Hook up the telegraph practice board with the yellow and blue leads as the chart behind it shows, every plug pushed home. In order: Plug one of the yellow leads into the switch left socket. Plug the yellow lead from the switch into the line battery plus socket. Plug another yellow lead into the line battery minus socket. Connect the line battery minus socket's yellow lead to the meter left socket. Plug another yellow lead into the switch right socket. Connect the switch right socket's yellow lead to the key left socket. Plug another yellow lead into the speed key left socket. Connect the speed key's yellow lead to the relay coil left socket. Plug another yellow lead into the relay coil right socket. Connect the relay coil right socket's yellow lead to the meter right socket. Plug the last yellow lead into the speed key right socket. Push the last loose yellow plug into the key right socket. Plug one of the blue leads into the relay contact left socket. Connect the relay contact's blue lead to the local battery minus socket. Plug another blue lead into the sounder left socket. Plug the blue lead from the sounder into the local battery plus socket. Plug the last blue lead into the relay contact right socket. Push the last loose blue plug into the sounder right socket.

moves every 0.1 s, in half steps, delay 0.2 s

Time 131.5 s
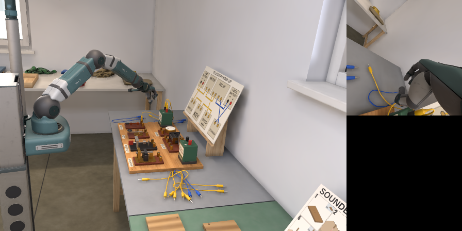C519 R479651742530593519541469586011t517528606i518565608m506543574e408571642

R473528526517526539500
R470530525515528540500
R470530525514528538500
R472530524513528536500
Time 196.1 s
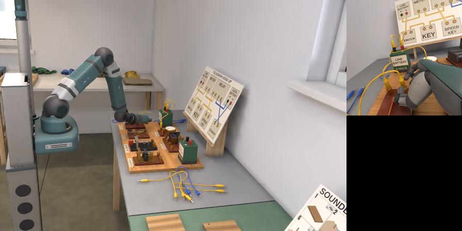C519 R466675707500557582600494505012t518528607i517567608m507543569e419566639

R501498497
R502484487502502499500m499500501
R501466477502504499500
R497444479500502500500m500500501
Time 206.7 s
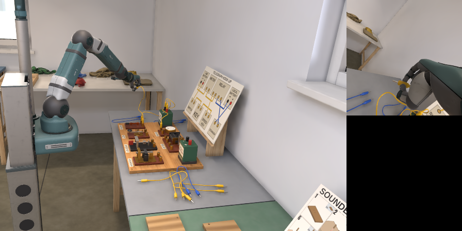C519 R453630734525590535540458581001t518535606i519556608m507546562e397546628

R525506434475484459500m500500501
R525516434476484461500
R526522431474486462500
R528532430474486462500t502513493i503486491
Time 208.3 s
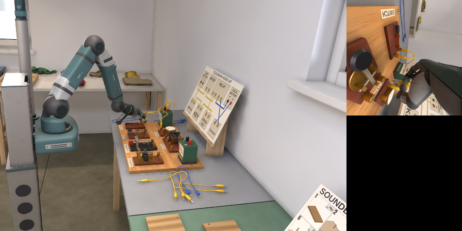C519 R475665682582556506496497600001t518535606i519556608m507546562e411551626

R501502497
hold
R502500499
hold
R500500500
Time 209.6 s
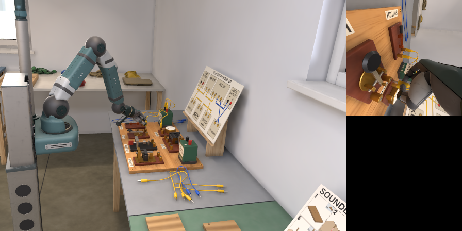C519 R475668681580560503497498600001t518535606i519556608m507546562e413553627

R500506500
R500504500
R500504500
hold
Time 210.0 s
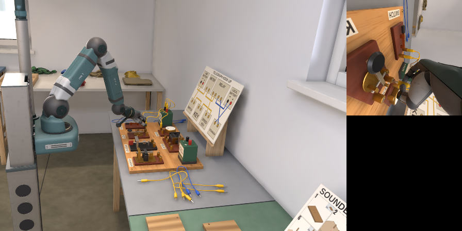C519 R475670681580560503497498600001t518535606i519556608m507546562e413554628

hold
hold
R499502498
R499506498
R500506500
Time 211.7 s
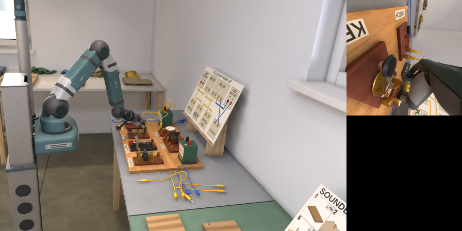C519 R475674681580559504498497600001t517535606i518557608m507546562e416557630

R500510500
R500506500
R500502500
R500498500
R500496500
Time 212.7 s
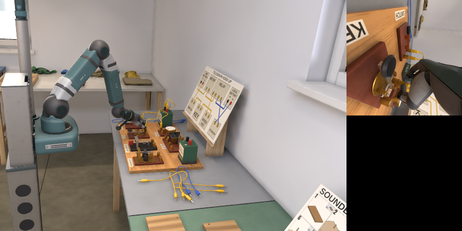C519 R475674681580560503497498600000t517536606i519557608m507546562e416557630

Rt500496500i500504500
Rt499492500i499509499m500499503
Rt500492500i499508499m500498507
R500500500t500497500i499505499m500498507
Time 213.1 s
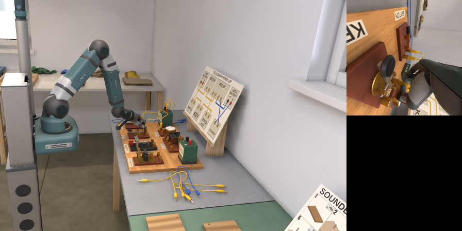C519 R475674681580560503497498600004t517533606i518559609m507546562e416556630

Rt501501500i500501500m499499507
Ri500499500m499500505
R500500500
R493492499500498500500m500500503
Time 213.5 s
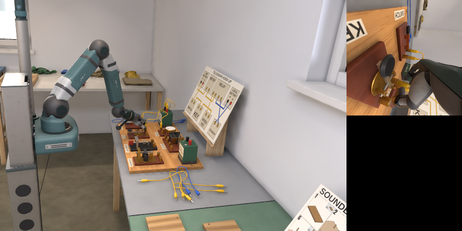C519 R475674681580560503497498600013t517527606i517566608m507543570e416556630

R478478498500496500500m500501503
R472456495501498502500m500501501
R479432486502502504500
R502426474508510510500
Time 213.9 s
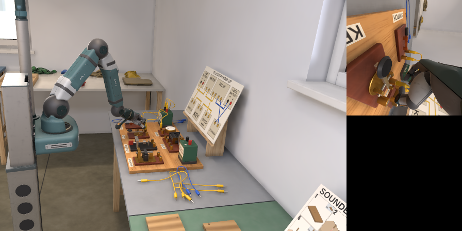C519 R473671681580560504496498600011t518528606i517566608m506543574e414554629

R529432457514524517500
R546448447519532522500
R549464444522536524500
R547476440523538526500
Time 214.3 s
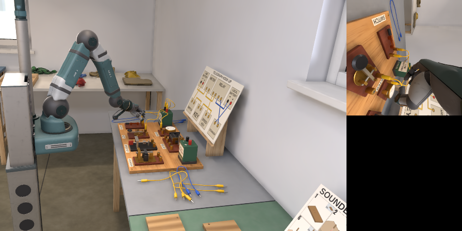C519 R473657675576565501505492600012t518528606i517566608m506544574e404544617

R545484437525538525500
R544488435526540522500
R542492434526540522500
R538494432528540521500
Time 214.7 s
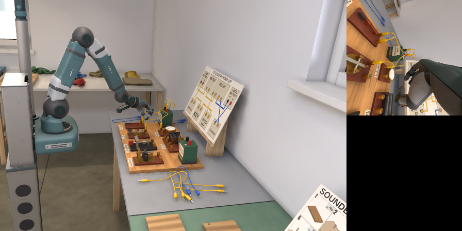C519 R482651663561579495536479591012t518528606i517566608m506544574e402541609

R534498429527540520500
R531502428526540518500
R529504427527540517500
R524506423527540517500
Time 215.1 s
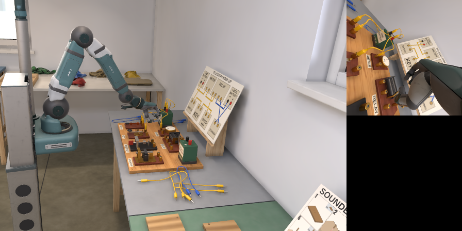C519 R489651649545589496565470570012t518528606i517566608m506544574e403540603

R520508421528540514500
R518510420527540512500
R513514420527540512500
R510516417529542511500
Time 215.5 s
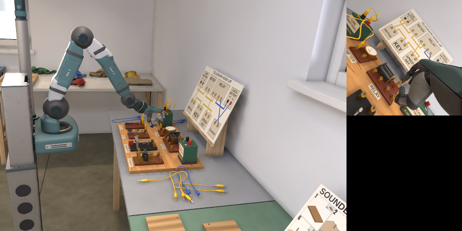C519 R494652633533594504586468540012t518528606i517566608m506544574e404540599

R507516417528542510500
R503518414527542508500
R498520412527542508500
R493522413526542506500
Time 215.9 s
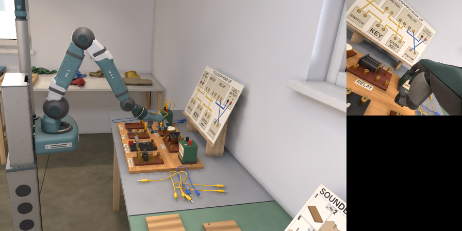C519 R496655617528595516596471504012t518528606i517566608m506544574e407540595

R491524412525542504500
R485526410525542504500
R481526408524542503500
R476528406524542503500
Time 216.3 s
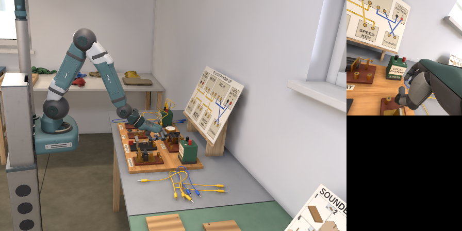C519 R495660599530592527592479468012t518528606i517566608m506544574e410541590

R474532407523542501500
R472534406522542499500
R464536406520542498500
R464534408515538499500
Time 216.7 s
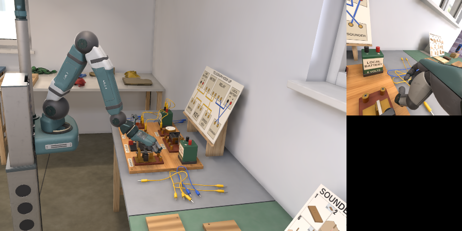C519 R491666580538586533577490437012t518528606i517566608m506544574e414544583

R464534417506528499500
R470530432500520500500
R478522451500514500500
R485512467498508501500
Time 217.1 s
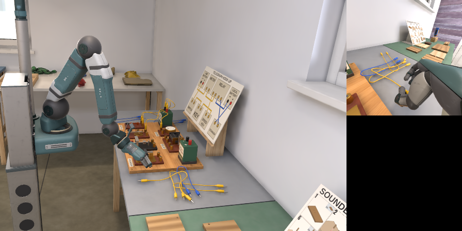C519 R484673562548582531557498418012t518528606i517566608m506544574e419547574

R489508479498504501500
R493504488
R498502492500502500500
hold
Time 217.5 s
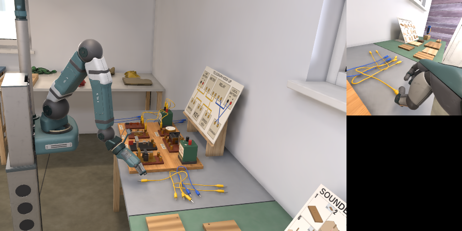C519 R480677554550582527551498414012t518528606i517566608m506544574e421550570

hold
hold
R506516506500498500500t500498500i500502500
R513536511500496500500
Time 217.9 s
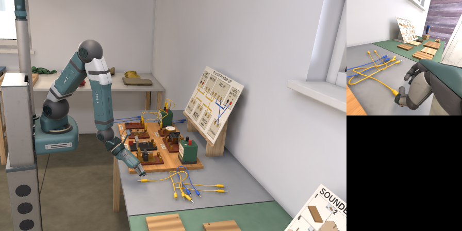C519 R480677553550582527550498413012t518528606i517566608m506544574e421550569

R515550510500496500500
R512552509500496500500
R507540508
R502524504
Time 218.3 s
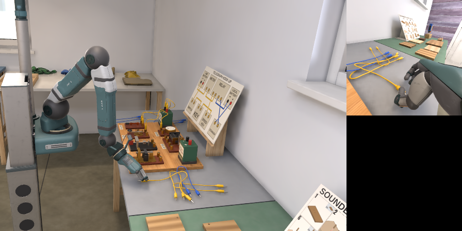C519 R482685555550582528552498415014t518527606i517568608m506544574e428556568

R498514501
R497510499
hold
hold
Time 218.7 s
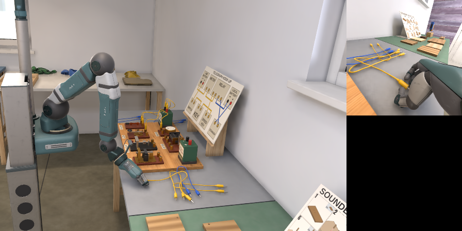C519 R483690556549582529553498415014t518527606i517568608m506544574e433562566

Rt499504501i500495500
hold
R502502499t499504500i500495500
Ri501496500
Rt499502500
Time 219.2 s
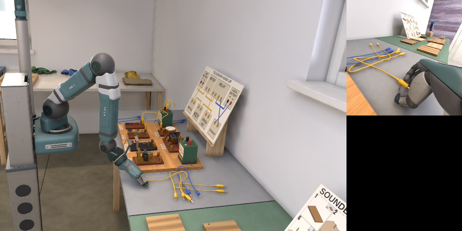C519 R483691556549582529553498415010t518529606i518564608m506544574e434562566

Rt499502501
Rt500503501
Rt500507497i501492496m500500499
Rt501515492i503484491m500500497
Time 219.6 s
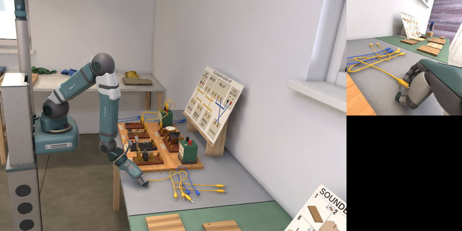C519 R483691556549582529553498415006t518532606i519561608m506544574e434562566

Rt500510494i502489494
Rt500506498i501493498m500500497
Rt500501500i500497500m500500497
Rt500499501i500499500m500500497
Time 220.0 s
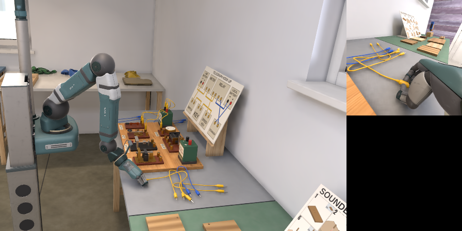C519 R483691556549582529553498415000t518535605i519557607m506544571e434562566

Rm500500497
R500500500499498503500m500500497
R501500497491490512500m500500499
R502500492483480523500
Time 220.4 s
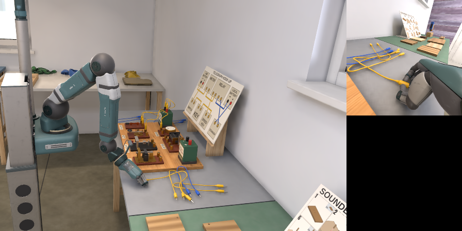C519 R483691556549582528553498415002t518534606i518558608m506544567e434562566

R506500490480474527500t500499500i500499500m500500501
R508500489478472526500t499499500m500500502
R508500489478470523500i500500499m500500503
R508500489477468521500
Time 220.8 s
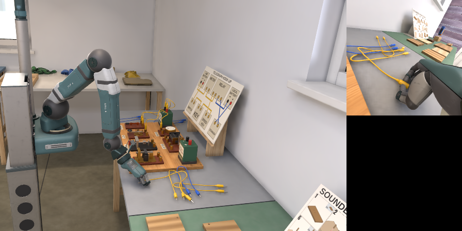C519 R483691554531592524566497425003t519533606i518558608m506544567e431558567

R509500491476466518500t499499501m500500502
R509500491476466515500t499500500i500499500m500500502
R509500491478468514500t500501500m500500501
R511500492477466512500m500500499
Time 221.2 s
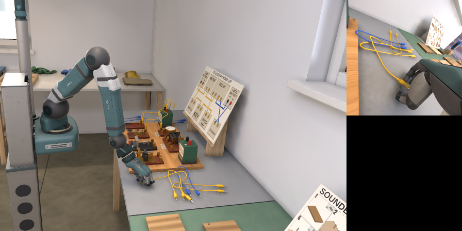C519 R484691551512599512583497444004t518532606i518558607m506544570e428556567

R512500493476464511500t500502500i500498500m500500498
R511500494475466509500
R511500494474466507500m500500499
R511500496473466505500
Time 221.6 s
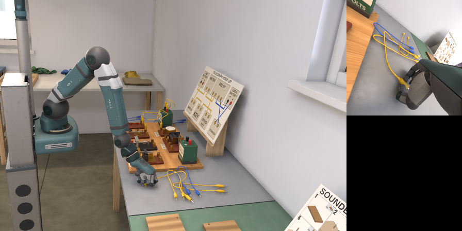C519 R486691549501600495595497468002t518533606i518558608m506544569e428556568

R513500495472466504500t499500500i500499500
R512500498472466504500m500500501
R511502499473468501500m500500502
R511502499472468499500
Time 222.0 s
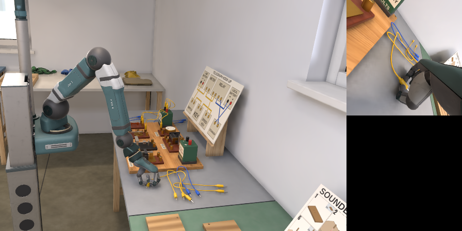C519 R488690547501597475600497494002t518533606i518557608m506544569e429557568

R512502500469468497500m500500502
R512502500469470494500
R510502501468472492500
R507502501468474492500i500500499m500500501
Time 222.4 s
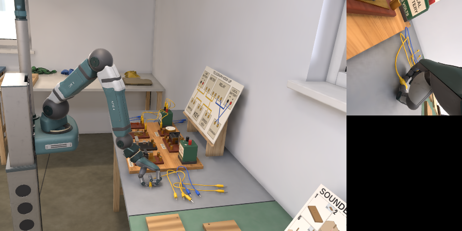C519 R491690546511589456598497519002t517533606i518557608m506543571e431558569

R503502501481484494500
hold
R500502500500500500500t501500500i500499500
hold
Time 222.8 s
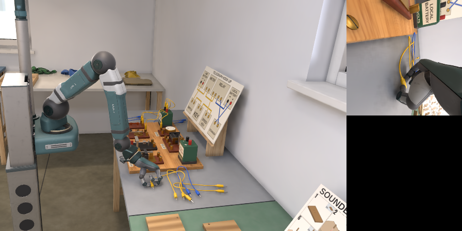C519 R493690546523579443594498534003t517533606i518558607m506543572e434561570

hold
R499500503t500499500i500499500
R499498503i500501500
R499498503500500500500t500498500i500502500
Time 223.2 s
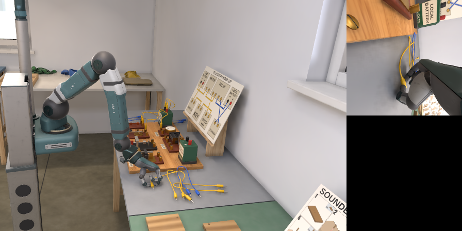C519 R493690546523579443594498534003t517533606i518558608m506543572e434561570

hold
hold
hold
Rt500502500i500498500m500500502
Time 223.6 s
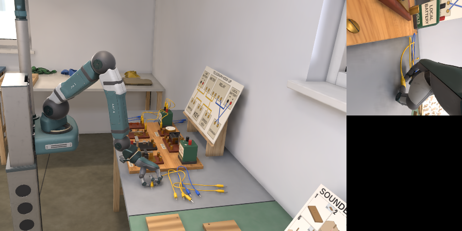C519 R492689546523579443594498535006t517531606i518560608m506543572e434560570

Rt500505500i500495500
hold
Rt501503498i501497498
Rt502508495i502493494m500500497
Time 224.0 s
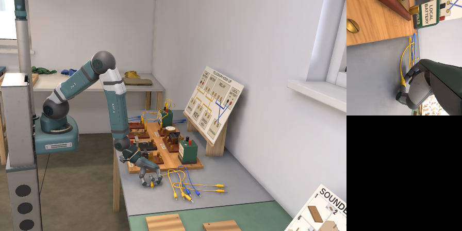C519 R492689546523579443594498535003t517533607i518558608m506543574e434560570

Rt502514492i503488492
Rm500500497
Rt501516492i503487493m500500497
Rt501516491i503486492m500500497
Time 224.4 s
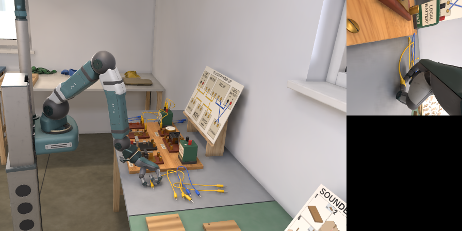C519 R492689546523579443594498534002t518534606i519557607m506543571e434560570

Rm500500497
Rm500500497
Rt501517490m500500497
R500498500t502519488i504484490m500500497
R500494500
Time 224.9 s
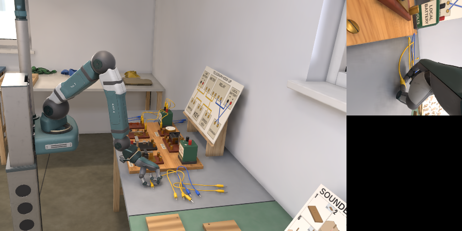C519 R492689546523579443594498534001t518534607i519557607m507544566e434560570

R500486500t502520487i504483489m500501498
R500476500
R500468500m500501499
R500464500
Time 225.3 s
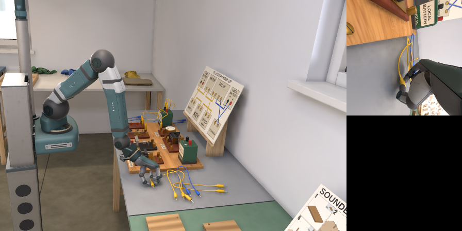C519 R492687546523579443594498534002t518534607i519557608m507544563e433559570

R500464500
R500470500
R500482500
hold
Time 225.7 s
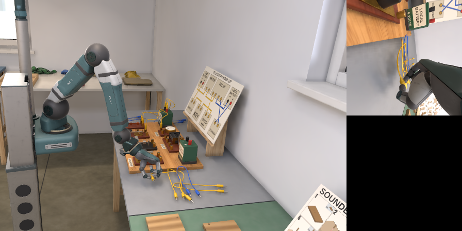C519 R492679546523579443594498535002t518534607i518557608m507545563e427554572

hold
R504488503494494497500
R509474509485488492500
R514462513477482487500
